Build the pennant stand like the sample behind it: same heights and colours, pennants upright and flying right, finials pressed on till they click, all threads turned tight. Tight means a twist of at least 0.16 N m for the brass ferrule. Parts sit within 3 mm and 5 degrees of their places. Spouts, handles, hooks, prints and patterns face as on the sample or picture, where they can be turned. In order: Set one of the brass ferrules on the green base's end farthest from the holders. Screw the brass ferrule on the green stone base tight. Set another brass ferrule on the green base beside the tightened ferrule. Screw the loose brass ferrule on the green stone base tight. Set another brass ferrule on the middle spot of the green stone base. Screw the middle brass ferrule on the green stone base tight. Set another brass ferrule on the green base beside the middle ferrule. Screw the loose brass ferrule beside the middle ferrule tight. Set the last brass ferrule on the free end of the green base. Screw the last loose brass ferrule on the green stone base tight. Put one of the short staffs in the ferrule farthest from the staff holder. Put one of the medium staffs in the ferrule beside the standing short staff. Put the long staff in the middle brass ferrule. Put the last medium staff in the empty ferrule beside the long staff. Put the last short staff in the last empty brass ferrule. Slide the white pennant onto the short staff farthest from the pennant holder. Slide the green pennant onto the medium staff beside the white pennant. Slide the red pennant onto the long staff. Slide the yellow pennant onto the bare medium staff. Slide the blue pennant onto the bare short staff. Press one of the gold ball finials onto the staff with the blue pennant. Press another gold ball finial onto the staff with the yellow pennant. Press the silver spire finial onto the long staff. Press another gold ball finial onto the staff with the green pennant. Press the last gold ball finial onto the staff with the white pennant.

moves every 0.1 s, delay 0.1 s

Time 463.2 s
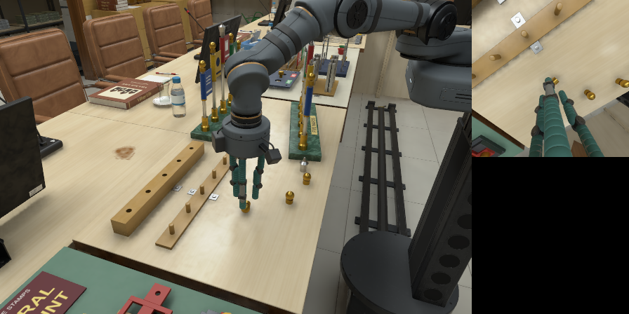C531 R508620408501600504521496598038e554521430

R500518501
R500513501
R500509500
R500505500
R500502500
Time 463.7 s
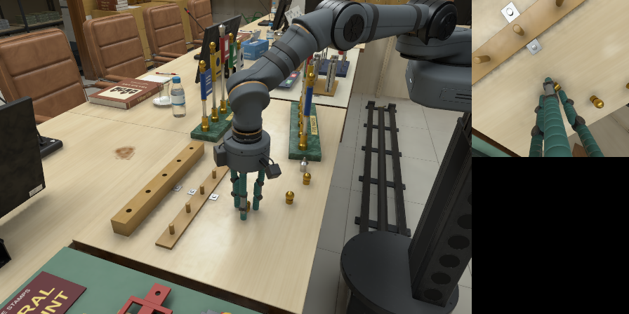C531 R508628408501600504521496598038e553527430

hold
R500500500500500500482
hold
hold
hold
hold
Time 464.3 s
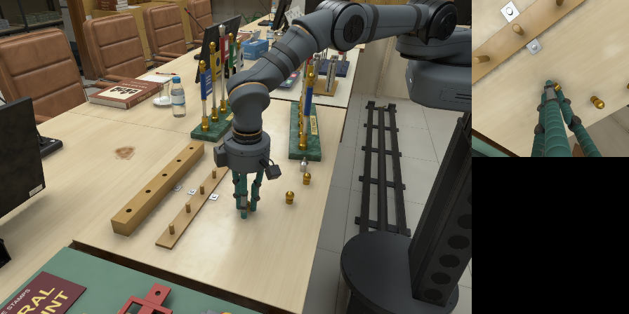C531 R508628408501600504521496598023e553527430

hold
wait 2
R500495500500500500487
R500488500
R500481500
R500478500
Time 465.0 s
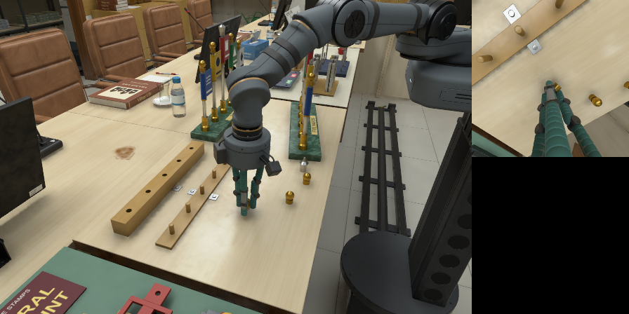C531 R508625408500600504521496598022e554525430

R500481500
R500486500
R500492501
R500495500
R500498500
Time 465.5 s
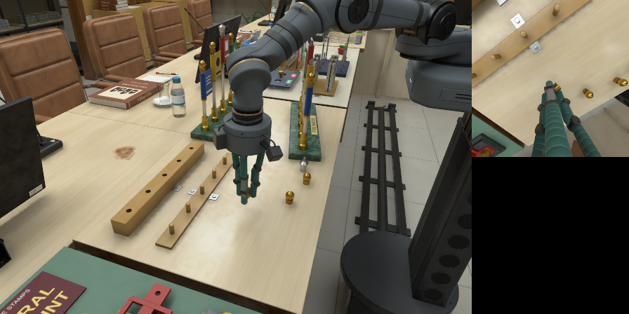C531 R508617408501600504521496598021e554518431

hold
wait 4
B500501500
B500508500
B500521500
B500535500
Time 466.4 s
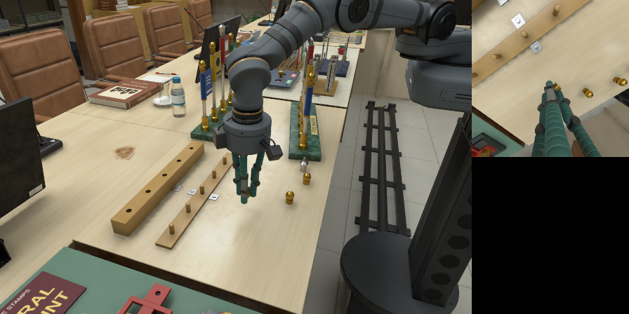C531 R507617406500600503521497598021e553518427

B500547500
B500556500
B500562500
B499563500
B499560500
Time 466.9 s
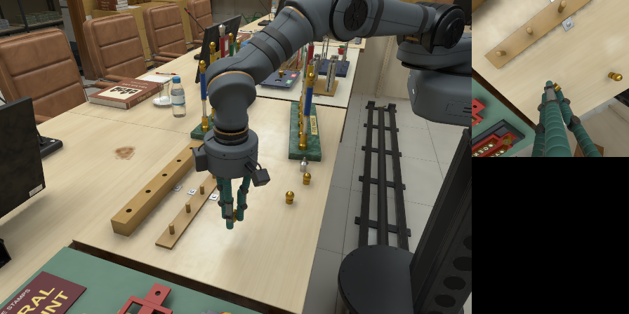C531 R498617383501600504521496598021e545518406

B500555500
B500546499
B500535499
B500522500
hold
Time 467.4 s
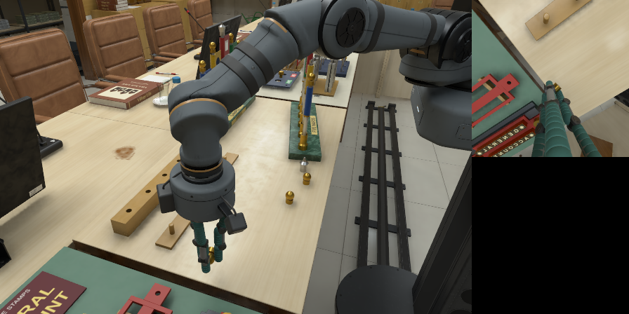C531 R488617356501600504521496598021e534518379

hold
hold
hold
hold
hold
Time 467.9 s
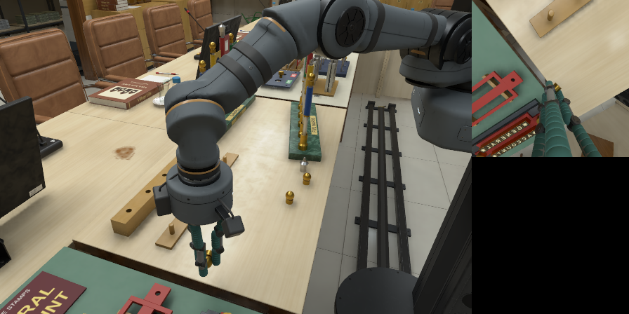C531 R488617356501600504521496598021e534518379

hold
hold
hold
hold
hold
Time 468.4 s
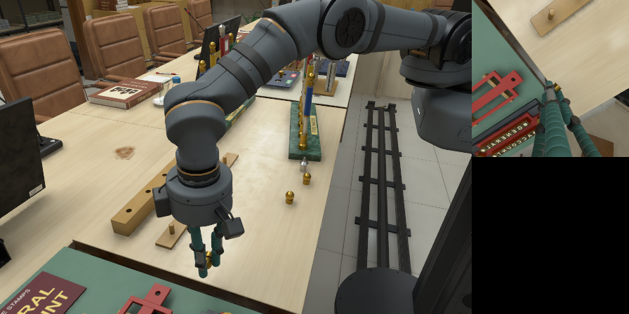C531 R488617356501600504521496598021e534518379

R501500503497499500500
R503501508493499500500
R506501517488499499500
R509501525484498499500
R511501529482497500500
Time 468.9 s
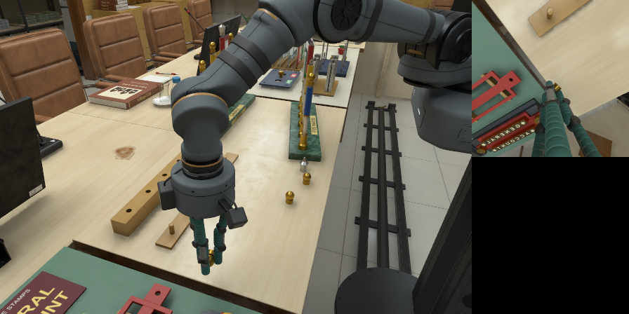C531 R490618360501600492519508598021e532508389

R512501531482497500500
R512501531482497500500
R511501531481497500500
R511501531481497500500
R511500531481497501500
